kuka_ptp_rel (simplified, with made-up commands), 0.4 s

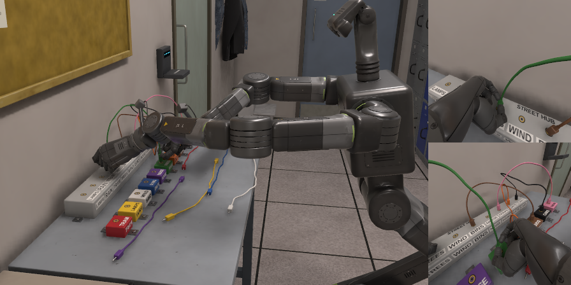R joints 100 3 -100 76 -142 86 -25, 674 33 867, 60 31 -74, 49 -87 3, 4, tips 18 32 107, 18 58 109, 6 45 63, -10 43 56, -22 42 51. L joints 101 26 -101 61 54 -40 110, 797 159 886, 44 -51 -74, -77 -63 -3, 4, tips 18 -33 107, 18 -58 109, 6 -45 63, -10 -43 56, -22 -42 51. Torso joints 181. Base. Camera 296 1335 1376, 14 -94 -32, -99 -15 1

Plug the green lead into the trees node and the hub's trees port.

R: PTP_REL {A1 1.03, A2 0.00, A3 1.39, A4 -0.52, A5 1.69, A6 -0.08, A7 -1.20}
R: GRIP(10.0)
R: SET_thumb({thumb_x -1.1, thumb_y -2.1, thumb_z -1.0})
R: SET_index({index_x -1.1, index_y 6.1, index_z -0.8})
R: SET_middle({middle_x 0.0, middle_y -2.0, middle_z 7.1})
R: SET_ring({ring_x 0.3, ring_y -1.4, ring_z 6.1})
R: SET_little({little_x -0.4, little_y -1.0, little_z 3.1})
L: PTP_REL {A1 0.85, A2 -0.81, A3 1.07, A4 -1.69, A5 4.37, A6 -1.27, A7 -3.69}
L: GRIP(10.4)
L: SET_thumb({thumb_x -0.2, thumb_y 2.3, thumb_z 0.0})
L: SET_index({index_x -1.1, index_y -6.2, index_z -0.7})
L: SET_middle({middle_x 0.0, middle_y 0.1, middle_z 6.0})
L: SET_ring({ring_x 0.3, ring_y 2.5, ring_z 4.3})
L: SET_little({little_x -0.4, little_y 1.0, little_z 3.1})
